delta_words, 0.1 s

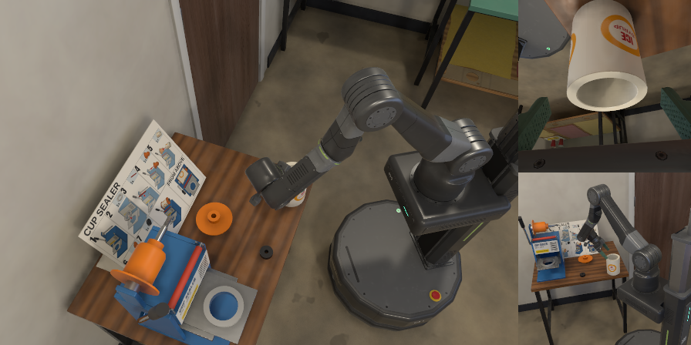R 95 1131 697, 35 82 46, -80 0 61, 110. Base. Camera 1296, 1 84 54, 100 -1 0

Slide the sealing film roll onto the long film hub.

R right 3 down 10 away 6 open 1
